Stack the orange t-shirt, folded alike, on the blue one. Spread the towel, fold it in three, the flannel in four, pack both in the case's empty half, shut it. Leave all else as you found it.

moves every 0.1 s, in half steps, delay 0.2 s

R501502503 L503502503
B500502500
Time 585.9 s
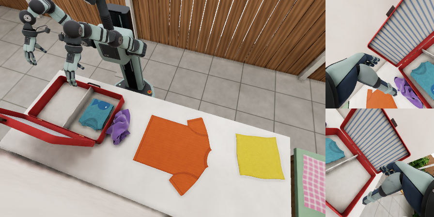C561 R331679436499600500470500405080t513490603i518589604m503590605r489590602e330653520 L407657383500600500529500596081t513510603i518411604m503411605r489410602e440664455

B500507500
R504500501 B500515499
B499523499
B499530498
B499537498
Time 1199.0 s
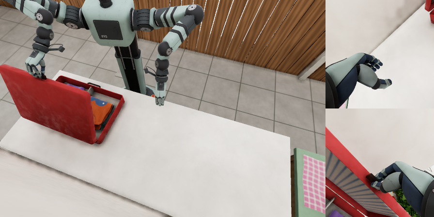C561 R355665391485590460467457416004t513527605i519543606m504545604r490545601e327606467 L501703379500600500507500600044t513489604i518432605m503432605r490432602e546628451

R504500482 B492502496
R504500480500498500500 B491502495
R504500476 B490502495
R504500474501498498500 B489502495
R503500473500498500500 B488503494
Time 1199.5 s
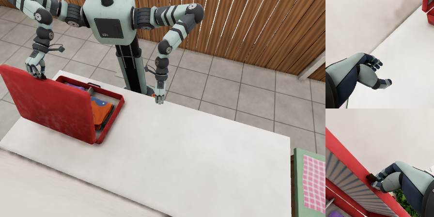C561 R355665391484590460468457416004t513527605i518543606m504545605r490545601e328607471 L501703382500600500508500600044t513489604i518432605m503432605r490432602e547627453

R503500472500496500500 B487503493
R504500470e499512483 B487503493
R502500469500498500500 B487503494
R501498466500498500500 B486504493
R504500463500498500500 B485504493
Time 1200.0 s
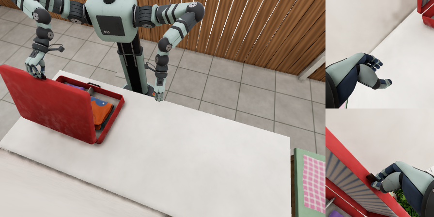C561 R355665390484591460468458415004t513527605i518543606m504545605r490545601e329609475 L500703387500600500511500599044t513489604i518432605m503432605r490432602e547628457

R504500463500496500500 B484504492
R504500463 B484504492
R503500461 B484504492
R505500461500498500500 B484504492
R503500459500496500500 B483504491
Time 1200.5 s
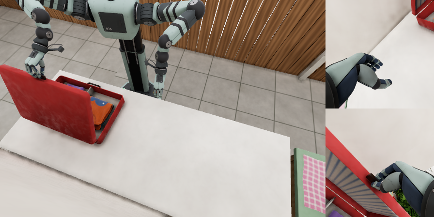C561 R355665390484591461468458415004t513527605i518543606m503545605r490545601e333610481 L500703393500600500513500599044t513489604i518432605m503432605r490432602e549628462

R503500459498496499500 B483504491
R503500461498496499500t505531485i498482491r501497499 B483504492
R501500458500496500500 B482504492
R503500459 B482504491
R503500459500498500500 B482504491
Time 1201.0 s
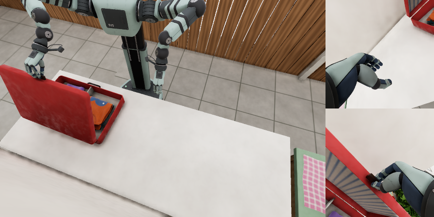C561 R355665390484591460468457415004t513527605i518544606m503545605r490545602e338611486 L499703400500600500516500599044t513489604i518432605m503432605r490432602e550628467

R503500459500496500500 B483505491
R501500460 B483504491
R501500458499496497500e511514474 B483504491
R501500460e511514474 B483504492
R500500462500498500500e513512473 B483504492
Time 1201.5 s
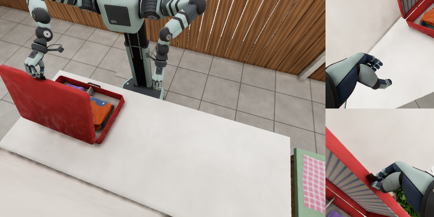C561 R355665390484591461467458415004t513527605i518544606m503545605r490545602e345613491 L499703406500600500520500598044t513489604i518432605m503432605r490432602e552628472

R502502463499498502500e518510472 B483504492
R499502464500496500500e519510475 B484504492
R499502466 B485504492
R499500466500498500500 B486504492
R499500466498498499500 B486503493
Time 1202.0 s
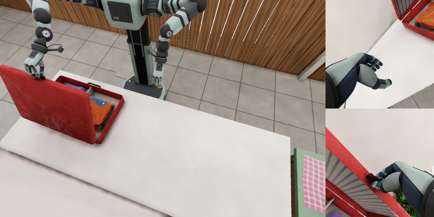C561 R355665390485591461468458415004t513527605i518544606m504545605r490545602e351616495 L499703413500600500522500597044t513489604i518432605m503432605r490432602e554628477

R498502470498498499500 B487503493
R499502472 B487503494
R498502474500498500500 B487503494
R498502474 B488503494
R497502478500498500500 B489503494
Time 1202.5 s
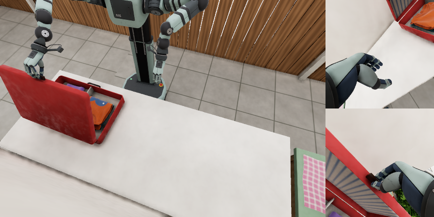C561 R355665389484591461467458416004t513527605i518544606m504545605r490545602e358619498 L499703418500600500525500597044t513489604i518432605m503432605r490432602e556628481

R496502480 B491502495
R496502482 B491502496
R495502484500500500500 B492502496
R496502486500498500500 B493502496
R495502490 B494501497
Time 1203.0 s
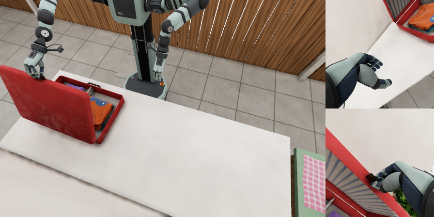C561 R355665389484591461467458416004t513527605i518544606m504545605r490545602e364622499 L499703422500600500527500596044t513489604i518432605m503432605r490432602e557628484

R494502492 B495501498
R494502494 B496501498
R494502498 B497501498
R494502500
hold
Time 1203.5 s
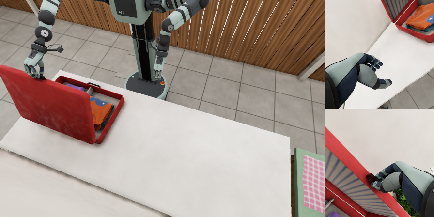C561 R355665389485591461467458415004t513527605i518544606m504545605r490545602e367624499 L499703424500600500528500596044t513489604i518432605m503432605r490432602e557628485

R494502504
hold
hold
R502506513497500501500
R507510523496498501500
R511516537491498501500
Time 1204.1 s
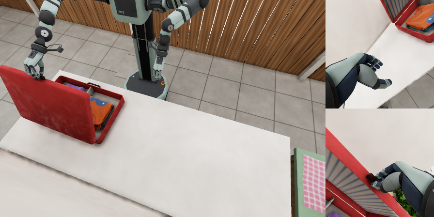C561 R355665389484591461467458416004t513527605i518544606m504545605r490545602e367623500 L499703424500600500528500596044t513489604i518432605m503432605r490432602e557628485

R514522547491500503500
R516526552491500503500
R516526552491500503500
R515528549491500503500
R516528547491500503500
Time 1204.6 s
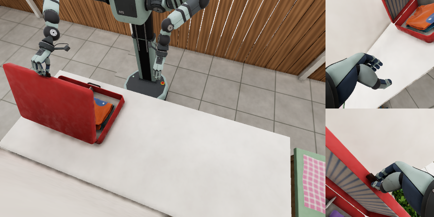C561 R358670399482587454469450419004t513527605i518544606m504545605r490545602e358620508 L499703424500600500528500596044t513489604i518432605m503432605r490432602e558628485

R516530547489500503500
R516530547489500503500
R516532546491502503500
R514532545491502503500
R514534545491500503500e482514509
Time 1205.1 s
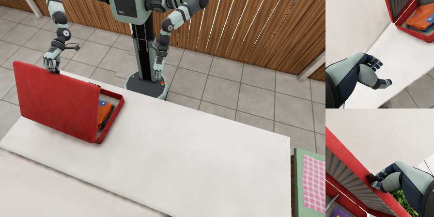C561 R363677410479581445471441424004t513527605i518544606m504545605r490545602e353621513 L499703424500600500528500596044t513489604i518432605m503432605r490432602e557628485

R514536545491500501500e483518507
R515538543491500503500
R514538541491500503500
R514540541491500503500t504531485i498483492m500496499r500498499
R514540539491500503500
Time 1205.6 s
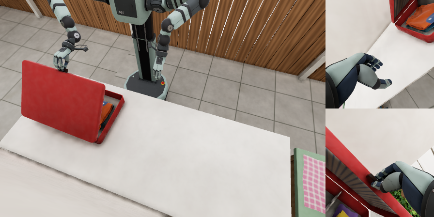C561 R367686420476575438473434430004t513527605i518544606m504545605r490545602e350624514 L499703424500600500528500596044t513489604i518432605m503432605r490432602e558628485

R512536534492500504500
R509532528493500502500
R507526523496500501500
R504518518497500501500
R503510511
